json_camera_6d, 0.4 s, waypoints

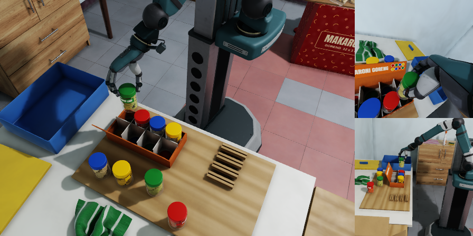R -157 -88 884, 5 83 56, -96 19 -19, 47, tips 14 16 124, 21 78 125, 4 78 125. Base. Camera 1632, 0 -61 -79
{"arm": {"position": [-0.157, -0.088, 0.884], "rotation": [0.264, 0.527, -0.808, -0.963, 0.188, -0.193], "gripper": 0.047, "thumb": [0.014, 0.016, 0.124], "index": [0.021, 0.078, 0.125], "middle": [0.004, 0.078, 0.125]}, "base": [0.000, 0.000, 0.000]}

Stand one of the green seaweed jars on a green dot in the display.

{"arm": {"position": [-0.175, -0.089, 0.905], "rotation": [0.235, 0.536, -0.811, -0.971, 0.164, -0.174], "gripper": 0.032, "thumb": [0.015, 0.036, 0.120], "index": [0.020, 0.064, 0.123], "middle": [0.004, 0.071, 0.124]}, "base": [0.000, 0.000, -0.001]}
